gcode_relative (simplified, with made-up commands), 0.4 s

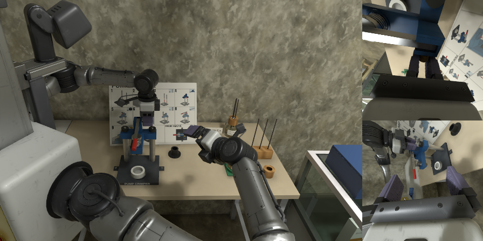R 388 -321 288, 47 80 -38, 27 -53 -80, 94. L 506 -58 217, 1 -1 -100, 87 49 0, 16. Base. Camera -232 -535 763, 78 35 -52, 44 -90 6

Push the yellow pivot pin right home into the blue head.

T2 G91 G1 X-4.7 Y8.7 Z0.0 A0.0 B0.0 C0.0 S0.0
